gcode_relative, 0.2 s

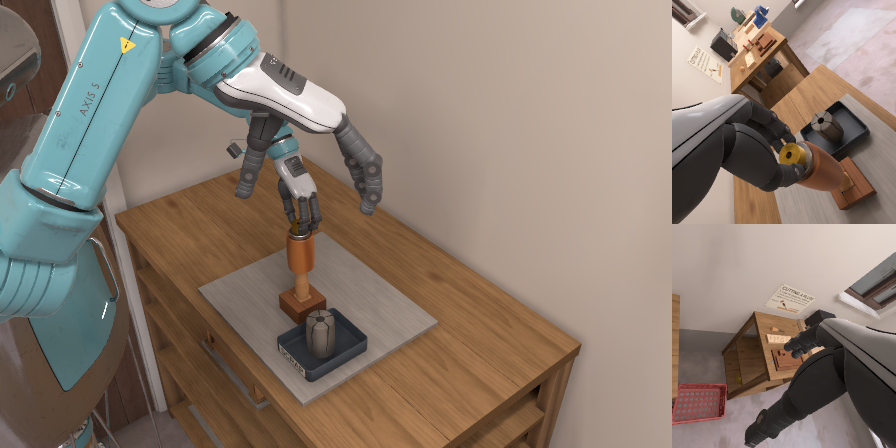R 532 -196 674, 0 0 -100, 100 0 0, 96, tips 15 -12 123, 21 106 124, 4 106 125. L 417 341 248, -1 0 -100, -74 68 0, 24, tips 15 -28 124, 24 -67 125, 6 -66 125. Base. Camera 626 -704 1005, -10 81 -58, 99 12 -1

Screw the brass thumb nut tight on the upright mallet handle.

T2 G91 G1 X-0.1 Y-0.9 Z-0.9 A-0.1 B0.3 C-18.9 S9.3
